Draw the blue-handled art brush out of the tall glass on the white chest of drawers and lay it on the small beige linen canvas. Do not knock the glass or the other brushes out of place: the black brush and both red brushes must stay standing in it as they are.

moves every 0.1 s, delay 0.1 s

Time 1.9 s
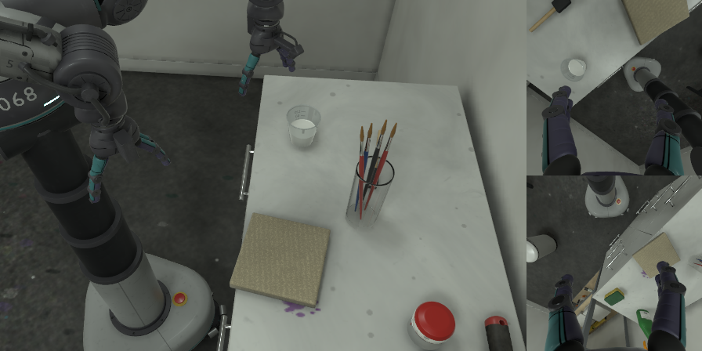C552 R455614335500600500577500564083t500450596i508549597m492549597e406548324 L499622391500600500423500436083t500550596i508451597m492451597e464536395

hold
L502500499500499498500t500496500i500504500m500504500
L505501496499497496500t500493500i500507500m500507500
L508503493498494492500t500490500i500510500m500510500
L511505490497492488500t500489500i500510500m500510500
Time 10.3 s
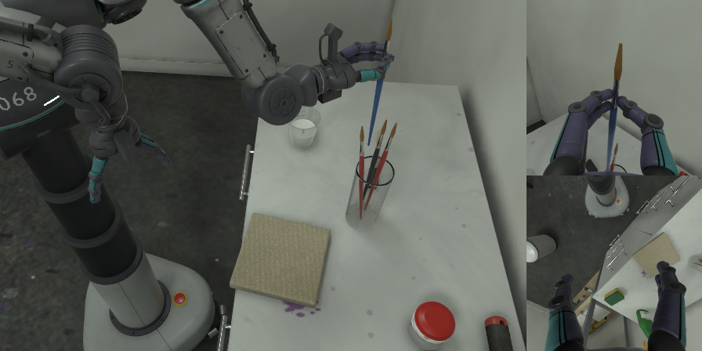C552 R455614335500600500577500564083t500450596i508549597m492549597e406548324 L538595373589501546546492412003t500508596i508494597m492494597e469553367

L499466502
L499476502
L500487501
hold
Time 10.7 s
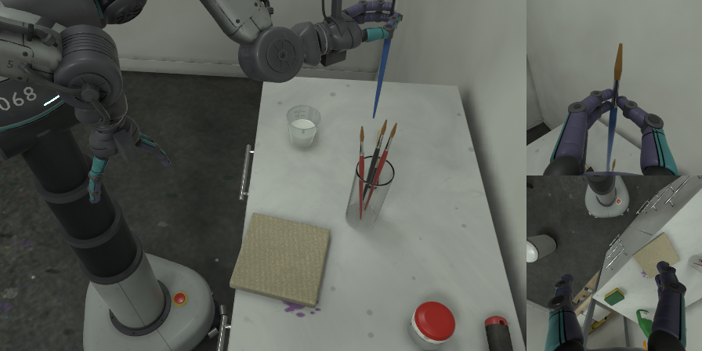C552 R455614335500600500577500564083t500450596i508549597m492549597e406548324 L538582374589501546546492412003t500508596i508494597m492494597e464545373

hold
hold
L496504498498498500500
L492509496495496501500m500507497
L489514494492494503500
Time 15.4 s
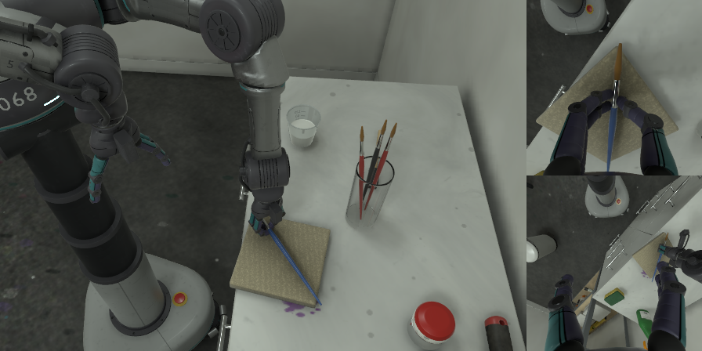C552 R455614335500600500577500564083t500450596i508549597m492549597e406548324 L500679355501600500586499550003t500508596i508494597m492494597e491584372

L499503501
L500502501
L500502500
L500503500
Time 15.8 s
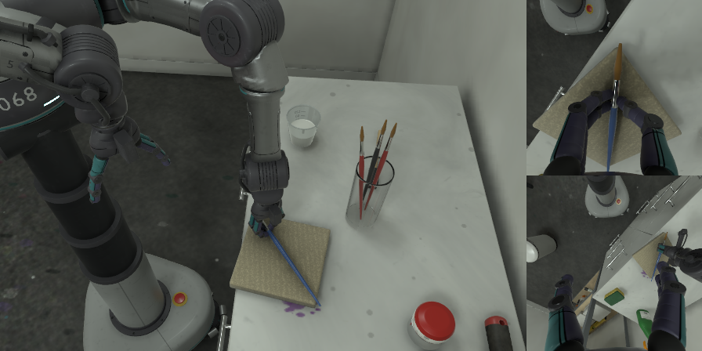C552 R455614335500600500577500564083t500450596i508549597m492549597e406548324 L499680355501600500586499550003t500508596i508494597m492494597e491585372

L500504500
L500500500
hold
hold
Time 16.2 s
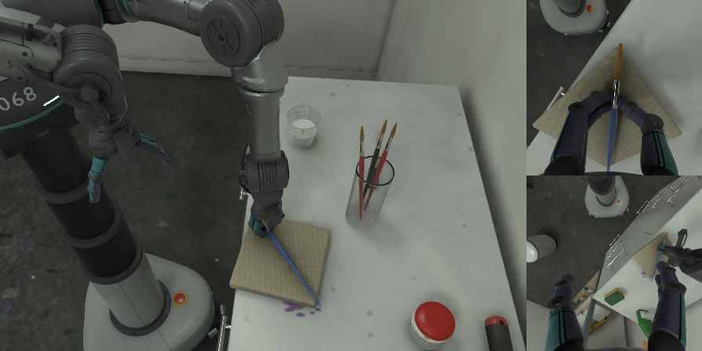C552 R455615335500600500577500564083t500450596i508549597m492549597e406548324 L499680355501600500586499550003t500508596i508494597m492494597e491585372

hold
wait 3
L500499500
hold
hold
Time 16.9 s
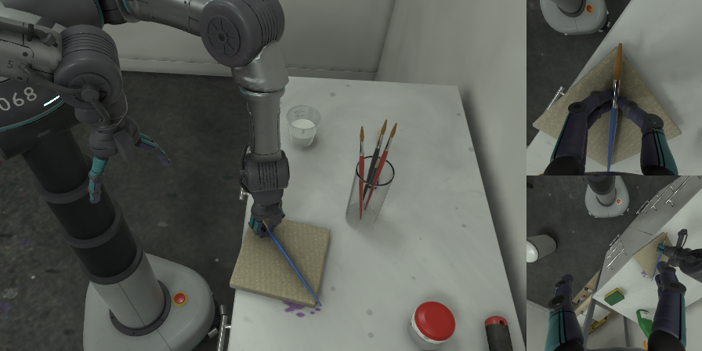C552 R455614335500600500577500564083t500450596i508549597m492549597e406548324 L499680355501600500586499550003t500508596i508494597m492494597e491585372

L500500500
hold
Lt500494497i500504498m500505498
L500499500t500498499i500501499m500502499
L500498500t500501500i500499500m500499500
L500497500
L500496501t500501500i500499500m500499500
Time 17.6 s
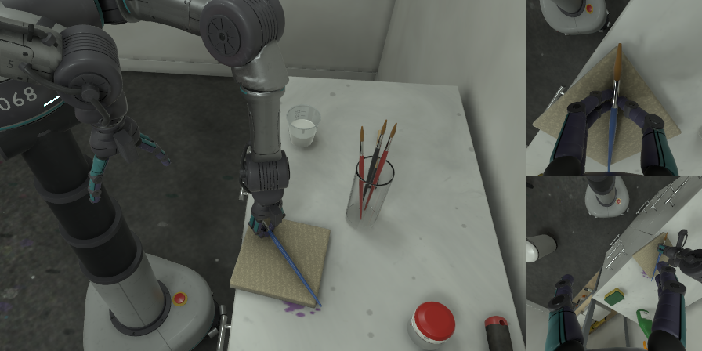C552 R455614335500600500577500564083t500450596i508549597m492549597e406548324 L500680354501600500586499550005t500509596i508493597m492493597e491585372

L499495501t500501500i500499500
L499493500t500503500i500497500m500497500
L500485500t500506500i500493500m500493500
L500477500t500509500i500490500m500490500
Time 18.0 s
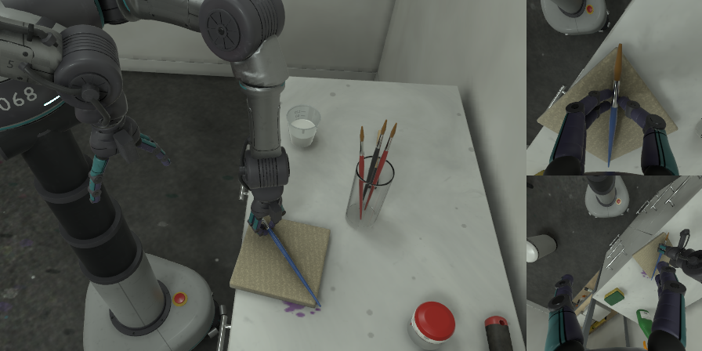C552 R455614335500600500577500564083t500450596i508549597m492549597e406548324 L499678355501600500586499550008t500511596i508492597m492492597e491583373

L500470500t500510500i500489500m500489500
L500466500t500511500i500488500m500489500
L500466500m500491500
L500469500
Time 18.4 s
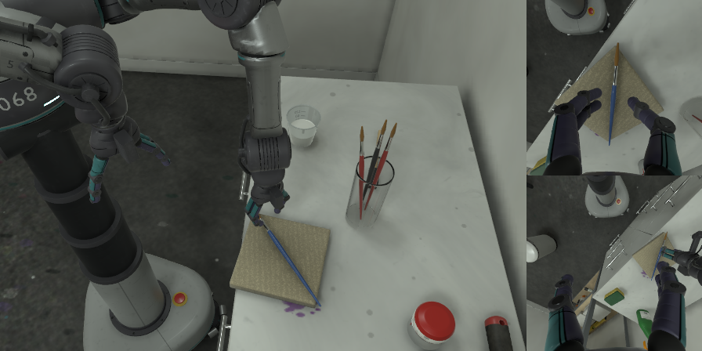C552 R455614335500600500577500564083t500450596i508549597m492549597e406548324 L500666355501600500586499550030t500522596i508480597m492480597e491572376

L499476500
L499483500
L500491500
hold
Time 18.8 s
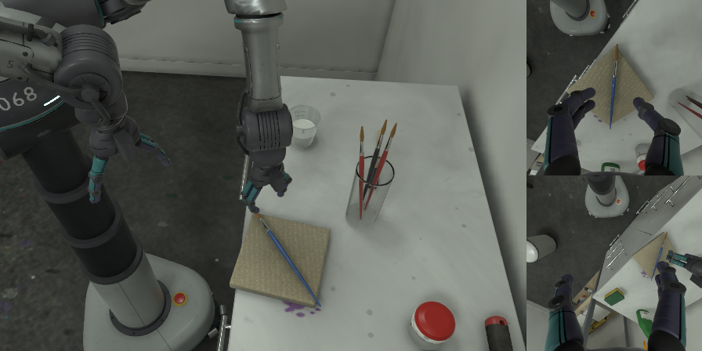C552 R455614335500600500577500564083t500450596i508549597m492549597e406548324 L499656355501600500586499550040t500526596i508475597m492475597e490564381

hold
hold
hold
hold
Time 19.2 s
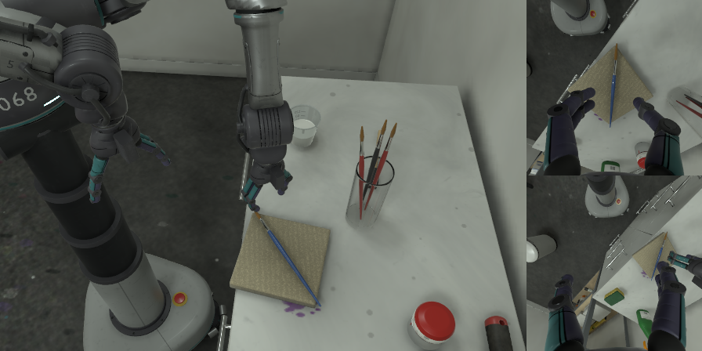C552 R455614335500600500577500564083t500450596i508549597m492549597e406548324 L500655355501600500586499550040t500526596i508475597m492475597e490564381

hold
hold
hold
hold
